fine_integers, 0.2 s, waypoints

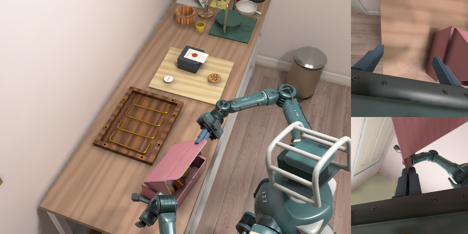R 437 -33 225, -3 100 1, -71 -1 -71, 3. L 469 288 140, 45 -6 -89, 1 -100 7, 100. Base. Camera 57 747 1436, 34 -54 -77, -85 -53 0
43723,-3280,22505,-14797,5902,6365,263,46895,28822,13976,29917,339,7023,10005,0,0,0

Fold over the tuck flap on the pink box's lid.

43756,-3317,22419,-14847,5966,6222,192,51586,27431,14988,29916,290,7494,10005,2,-13,0
